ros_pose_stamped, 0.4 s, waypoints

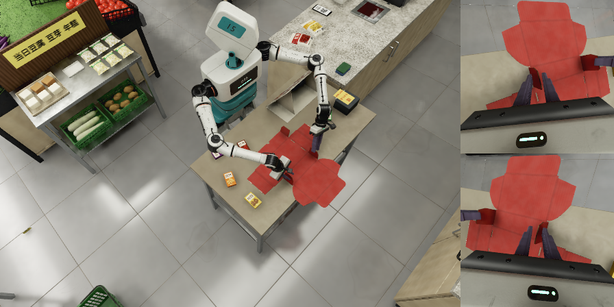R 649 -110 80, 23 39 -89, 18 -92 -36, 26. L 629 127 79, 29 -35 -89, -3 -93 36, 26. Base. Camera 1043 -735 1664, -41 26 -88, 64 76 -8
right_pose: {position: {x: 0.6487, y: -0.1104, z: 0.0803}, orientation: {x: -0.970, y: -0.066, z: -0.132, w: 0.194}}
right_gripper: {position: 0.0263}
left_pose: {position: {x: 0.6285, y: 0.1268, z: 0.0788}, orientation: {x: 0.972, y: 0.014, z: 0.147, w: 0.183}}
left_gripper: {position: 0.0262}
base: {forward: 0.0000, left: 0.0000, turn_left: 0.000}

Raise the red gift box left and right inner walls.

right_pose: {position: {x: 0.6162, y: -0.1663, z: 0.1118}, orientation: {x: -0.985, y: -0.057, z: -0.091, w: 0.137}}
right_gripper: {position: 0.0423}
left_pose: {position: {x: 0.5883, y: 0.1762, z: 0.1103}, orientation: {x: 0.987, y: 0.021, z: 0.096, w: 0.131}}
left_gripper: {position: 0.0422}
